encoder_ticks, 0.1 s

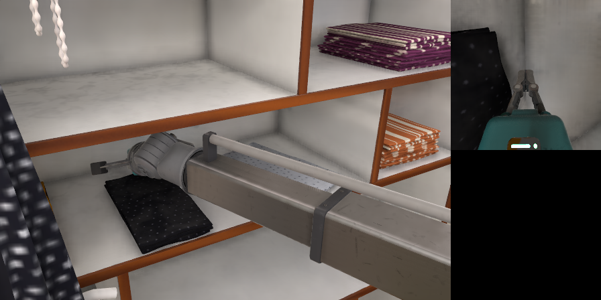R joints 69 219 219 -32 -32 -54, 391 -1029 927, 5 -89 -45, 4 -45 89, 0. Torso joints 515. Camera 596 -195 1330, -43 -80 -41, -88 48 -1
2830,219,219,1682,1684,1430,0,515

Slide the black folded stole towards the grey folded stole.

2832,223,223,1725,1652,1392,0,515
